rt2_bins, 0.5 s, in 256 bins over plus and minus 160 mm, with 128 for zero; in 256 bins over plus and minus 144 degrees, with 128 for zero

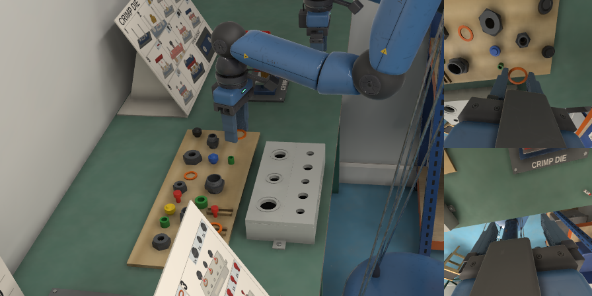R 315 -159 130, 0 0 -100, 0 -100 0, 94. L 477 81 59, 0 0 -100, -30 -95 0, 41. Base. Camera 181 1307 857, 22 -80 -55, -97 -21 -8

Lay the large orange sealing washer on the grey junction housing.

0 128 128 128 128 128 128 0 84 226 145 128 128 128 154 128 128 128
